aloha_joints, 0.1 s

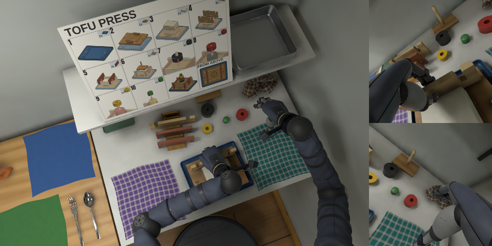R joints 31 38 -9 112 36 -96 21, 550 -310 175, 0 0 -100, 100 0 0, 96, tips 15 -12 123, 21 106 124, 4 106 125, -13 107 122, -28 104 102. L joints 52 1 -74 98 12 -104 80, 484 -92 84, 3 0 -100, -99 -11 -3, 7, tips 15 -35 124, 25 -56 126, 6 -58 125, -10 -43 56, -22 -42 51. Torso joints 695. Base. Camera 341 84 1180, 28 -11 -96, -33 -94 1
[0.903, 0.012, -1.284, 1.706, 0.209, -1.815, 1.400, 0.07, 0.015, -0.035, 0.124, 0.025, -0.056, 0.126, 0.006, -0.058, 0.125, -0.010, -0.043, 0.056, -0.022, -0.042, 0.051, 0.538, 0.657, -0.164, 1.960, 0.625, -1.680, 0.362, 1.00, 0.015, -0.012, 0.123, 0.021, 0.106, 0.124, 0.004, 0.106, 0.125, -0.013, 0.107, 0.122, -0.028, 0.104, 0.102, 0.695, 0.000, 0.000, 0.000]

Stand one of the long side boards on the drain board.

[0.903, 0.012, -1.285, 1.706, 0.208, -1.815, 1.401, 0.00, 0.016, -0.036, 0.124, 0.024, -0.056, 0.126, 0.006, -0.057, 0.125, -0.010, -0.042, 0.056, -0.021, -0.041, 0.052, 0.539, 0.657, -0.164, 1.959, 0.625, -1.680, 0.361, 1.00, 0.015, -0.012, 0.123, 0.021, 0.106, 0.124, 0.004, 0.106, 0.125, -0.013, 0.107, 0.122, -0.028, 0.104, 0.102, 0.695, 0.000, 0.000, 0.000]
